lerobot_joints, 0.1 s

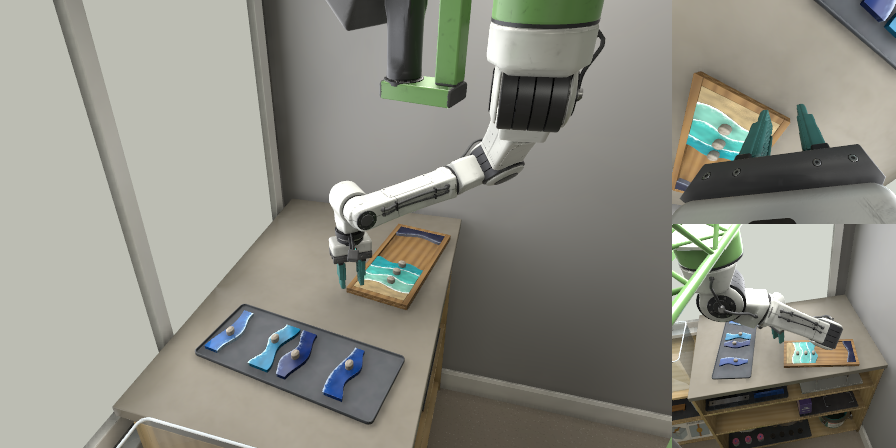R joints 73 54 -122 115 44 -82 98, 699 -50 67, 0 0 -100, 66 75 -1, 37. Torso joints 595. Base. Camera 145 760 802, 51 -70 -50, -82 -57 -4
{"j1.pos": 72.7, "j2.pos": 54.3, "j3.pos": -121.9, "j4.pos": 115.2, "j5.pos": 44.3, "j6.pos": -82.3, "j7.pos": 97.6, "grip.pos": 39, "t1.pos": 595.3, "forward.pos": 0.0, "left.pos": 0.0, "turn_left.pos": 0.0}

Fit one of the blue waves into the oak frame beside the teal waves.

{"j1.pos": 64.3, "j2.pos": 53.8, "j3.pos": -120.2, "j4.pos": 114.0, "j5.pos": 44.9, "j6.pos": -82.8, "j7.pos": 94.2, "grip.pos": 39, "t1.pos": 593.6, "forward.pos": 0.2, "left.pos": 0.1, "turn_left.pos": 0.0}
